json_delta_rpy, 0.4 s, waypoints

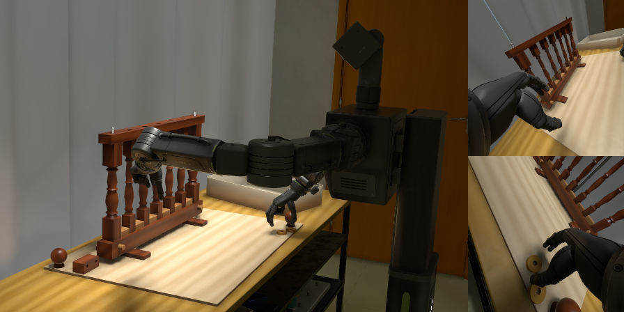R 358 -249 47, -1 0 -100, 86 50 -1, 58, tips 13 4 105, 20 74 105, 5 74 105, -8 34 55, -18 33 50. L 492 361 273, -1 -39 -92, -77 59 -24, 58, tips 13 -4 105, 20 -74 106, 5 -74 105, -8 -34 56, -18 -33 50. Base. Camera -290 1684 658, 39 -90 -19, -91 -40 4

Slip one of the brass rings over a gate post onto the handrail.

{"right": {"position": {"x": -0.9, "y": -0.3, "z": -27.9}, "rotation": {"roll": 0.1, "pitch": -0.5, "yaw": -0.5}, "thumb": {"thumb_x": 0.0, "thumb_y": 0.3, "thumb_z": 0.0}, "index": {"index_x": -0.1, "index_y": -0.1, "index_z": 0.0}, "middle": {"middle_x": 0.0, "middle_y": -0.7, "middle_z": 0.0}, "ring": {"ring_x": 0.0, "ring_y": 0.0, "ring_z": -0.3}, "little": {"little_x": 0.2, "little_y": 0.0, "little_z": 0.1}}, "left": {"position": {"x": -0.1, "y": 0.0, "z": 0.1}, "thumb": {"thumb_x": -0.3, "thumb_y": 0.3, "thumb_z": 0.0}, "index": {"index_x": 0.0, "index_y": 0.2, "index_z": 0.1}, "middle": {"middle_x": 0.0, "middle_y": 0.7, "middle_z": 0.1}, "ring": {"ring_x": 0.0, "ring_y": 0.0, "ring_z": 0.1}, "little": {"little_x": 0.3, "little_y": -0.1, "little_z": -0.6}}, "base": {"forward": 0.1, "left": -0.1, "turn_left": 0.0}}
